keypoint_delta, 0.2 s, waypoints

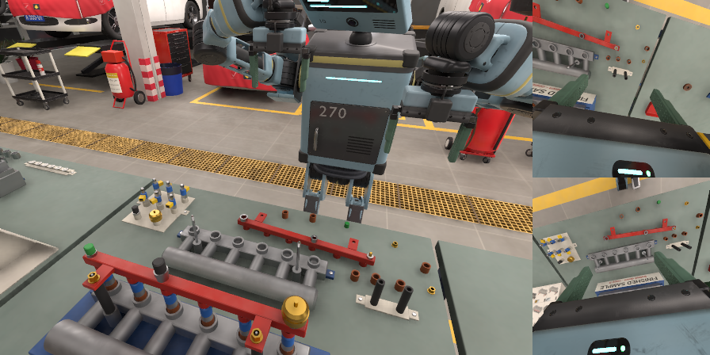R 30 169 689, 0 100 0, 95 0 -32, 110. L 311 255 503, 0 100 0, 95 0 -32, 110. Base. Camera 1486, 0 54 84, 100 0 0

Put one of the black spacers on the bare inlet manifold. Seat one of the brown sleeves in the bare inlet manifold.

L500499500 B523468500
